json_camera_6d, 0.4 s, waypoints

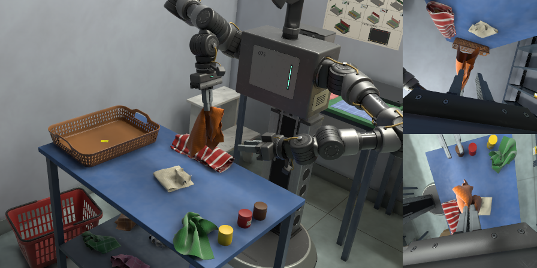R 22 -92 1540, 6 95 31, -68 27 -68, 3. L 143 39 1493, -79 -4 61, -58 34 -74, 28. Base. Camera 947, 7 -88 -47
{"right": {"position": [0.022, -0.092, 1.540], "rotation": [0.733, 0.171, -0.658, -0.677, 0.272, -0.684], "gripper": 0.003}, "left": {"position": [0.143, 0.039, 1.493], "rotation": [0.181, 0.939, 0.293, -0.582, 0.343, -0.737], "gripper": 0.028}, "base": [0.000, 0.000, 0.000]}

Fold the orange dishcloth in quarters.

{"right": {"position": [0.022, -0.092, 1.540], "rotation": [0.733, 0.171, -0.659, -0.678, 0.273, -0.683], "gripper": 0.006}, "left": {"position": [0.101, 0.025, 1.521], "rotation": [0.168, 0.933, 0.319, -0.550, 0.357, -0.755], "gripper": 0.028}, "base": [0.000, 0.000, 0.000]}
